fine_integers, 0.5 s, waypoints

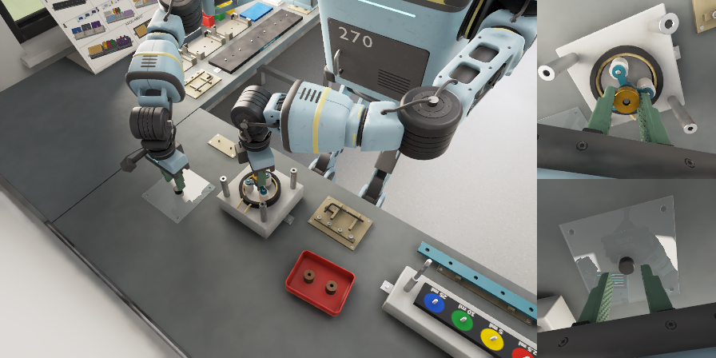R 599 -271 52, 1 0 -100, -2 -100 0, 36. L 492 -70 116, 0 0 -100, 57 82 0, 29. Base. Camera 872 272 781, -46 -38 -80, -60 80 -3
59926,-27072,5238,31384,-277,111,3581,49240,-6994,11559,9362,29980,-36,2864,0,0,0

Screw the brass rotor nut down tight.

59939,-27089,5273,31384,-281,118,3581,49243,-6995,11563,12683,28737,-38,3864,12,4,1
